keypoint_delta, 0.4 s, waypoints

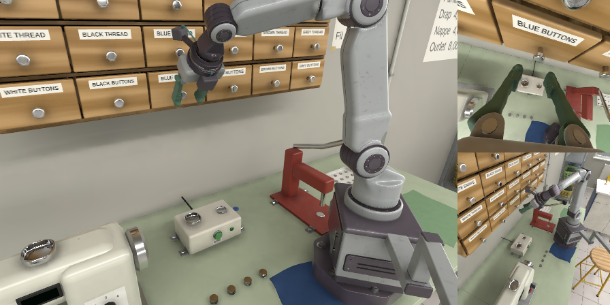R -93 152 642, -36 71 61, 85 -1 52, 40. Camera 610, 0 42 91, 100 -1 0

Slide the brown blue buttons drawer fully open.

R481501537500501500500501500
